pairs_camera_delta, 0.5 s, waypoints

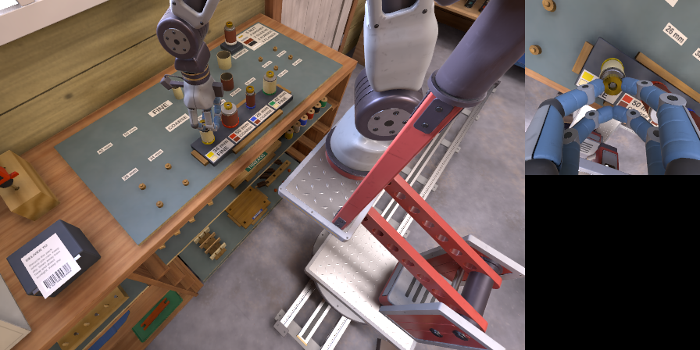R -143 -141 665, 0 50 87, 14 -86 49, 16, tips 18 -15 146, 18 16 146, -18 5 142, -18 -5 142. Base. Camera 1444, 1 -49 -87

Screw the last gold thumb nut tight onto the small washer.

position x=-2 y=+5 z=-4 rotation rx=+0.1 ry=+10.0 rz=+17.9 grip=-15 thumb thumb_x=+1 thumb_y=+27 thumb_z=-14 index index_x=+1 index_y=-37 index_z=-21 middle middle_x=+0 middle_y=-25 middle_z=-16 ring ring_x=+0 ring_y=+24 ring_z=-15 | base forward=+0 left=+0 turn_left=+0.0
